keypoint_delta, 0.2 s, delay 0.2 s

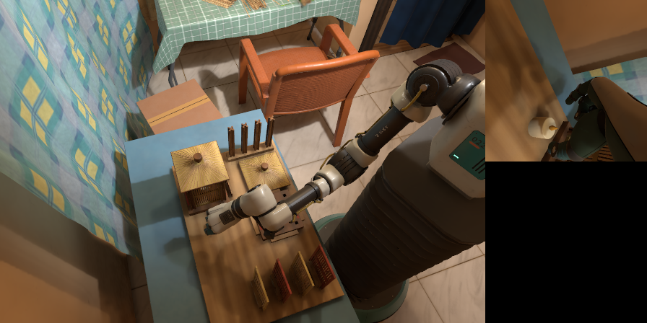R -71 996 380, -24 90 35, -83 0 -55, 44, tips 15 6 124, 15 87 126, 6 44 74, -10 40 66, -22 39 59. Base. Camera 1100, 1 85 53, 100 -1 0

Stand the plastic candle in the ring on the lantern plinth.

R496520508493501494507501504t500506500i500496500m500500500r500500500l500500500 B500500500
